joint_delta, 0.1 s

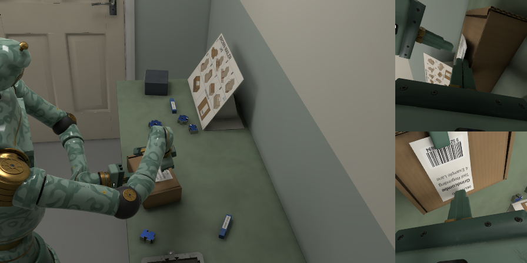R joints 74 16 -71 77 92 -89 -96, 577 -19 102, 20 29 -93, 0 95 30, 0. L joints 49 9 -95 96 -4 -112 42, 486 -19 78, 99 1 -14, -14 0 -99, 0. Torso joints 334. Base. Camera 136 -1165 1245, 35 71 -62, 92 -38 8

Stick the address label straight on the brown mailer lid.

R478496497485473527480500 L500500500500501502500500 B500500500
